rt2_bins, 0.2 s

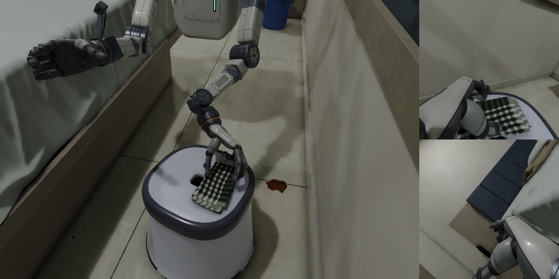R 720 -103 662, 75 63 21, 60 -78 19, 96, tips 15 -12 123, 21 106 124, 4 106 125, -13 107 122, -28 104 102. L 634 187 320, 71 -1 -70, -10 -99 -8, 62, tips 15 -9 125, 24 -85 125, 7 -86 125, -10 -40 66, -21 -39 60. Camera 1184 274 901, -75 -17 -64, -22 97 1

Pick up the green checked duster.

0 128 128 128 128 128 128 0 128 128 128 128 128 128 128 128 128 128 128 128 128 128 128 131 128 116 128 128 128 90 128 128 128 128 128 128 128 128 128 128 128 128 128 128 128
